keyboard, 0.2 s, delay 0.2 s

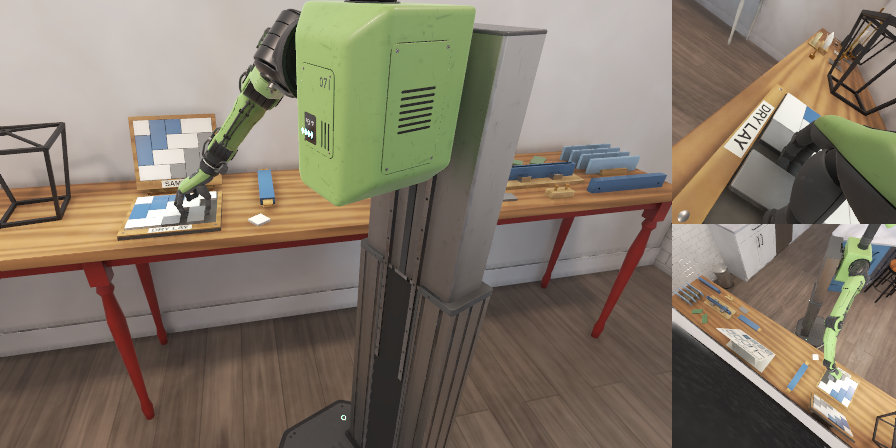R -421 599 1076, 1 100 -1, -97 0 -22, 45, tips 15 16 124, 24 77 125, 6 77 125, -10 44 56. Base. Camera 628, 1 51 86, 100 -2 0

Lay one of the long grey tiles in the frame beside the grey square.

> x1 thumb -1 -12 2 index 0 6 1 middle 0 5 1
